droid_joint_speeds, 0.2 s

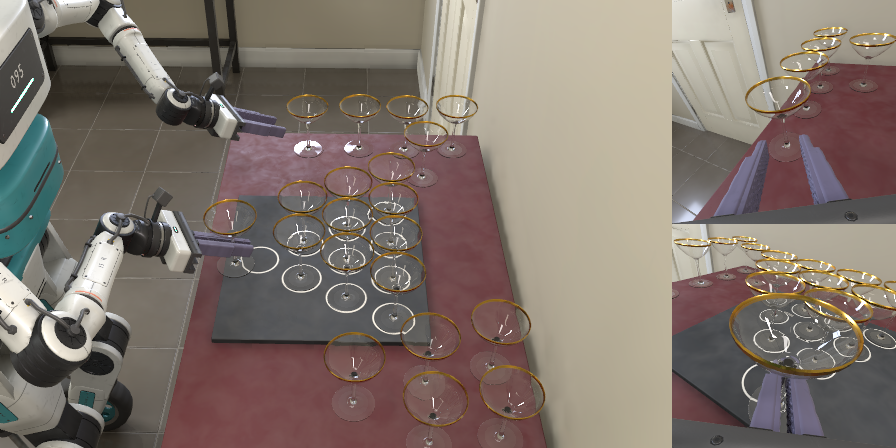R joints 44 23 -97 109 -21 -66 -95, 460 52 76, 79 39 -47, 44 -90 0, 7. L joints 26 71 -69 116 -15 -69 -70, 489 452 93, 77 44 -47, 50 -87 0, 40. Torso joints 376. Base. Camera 655 -996 1041, -1 76 -65, 100 2 0

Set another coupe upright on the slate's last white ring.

[0.11, -0.30, 0.02, -0.27, 0.17, 0.16, -0.14, 1.00, 0.00, 0.00, 0.00, 0.00, 0.00, 0.00, 0.00, 0.69, 0.000, 0.000, 0.000, 0.00]
